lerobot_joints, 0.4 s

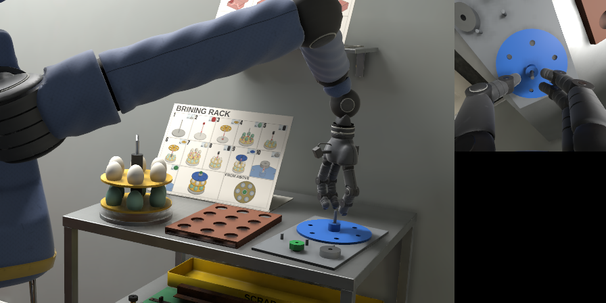R joints 114 21 -126 78 -67 27 66, 922 -167 887, 0 0 -100, 18 98 0, 36, tips 0 -30 177, 15 29 178, -15 29 178. Torso joints 564. Base. Camera -305 -1405 1358, 56 80 -20, 82 -57 4
{"j1.pos": 114.1, "j2.pos": 20.7, "j3.pos": -126.4, "j4.pos": 78.1, "j5.pos": -67.4, "j6.pos": 27.2, "j7.pos": 66.4, "grip.pos": 24, "thumb_x.pos": 0.0, "thumb_y.pos": -30.2, "thumb_z.pos": 176.7, "index_x.pos": 15.2, "index_y.pos": 28.6, "index_z.pos": 177.7, "middle_x.pos": -15.2, "middle_y.pos": 28.9, "middle_z.pos": 178.4, "t1.pos": 563.7, "forward.pos": 0.0, "left.pos": 0.0, "turn_left.pos": 0.0}

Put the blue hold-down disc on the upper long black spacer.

{"j1.pos": 113.3, "j2.pos": 20.7, "j3.pos": -126.3, "j4.pos": 78.3, "j5.pos": -66.9, "j6.pos": 26.3, "j7.pos": 66.8, "grip.pos": 24, "thumb_x.pos": 0.0, "thumb_y.pos": -29.1, "thumb_z.pos": 176.7, "index_x.pos": 15.2, "index_y.pos": 27.7, "index_z.pos": 178.2, "middle_x.pos": -15.2, "middle_y.pos": 27.9, "middle_z.pos": 178.4, "t1.pos": 563.5, "forward.pos": 0.0, "left.pos": -0.1, "turn_left.pos": 0.0}
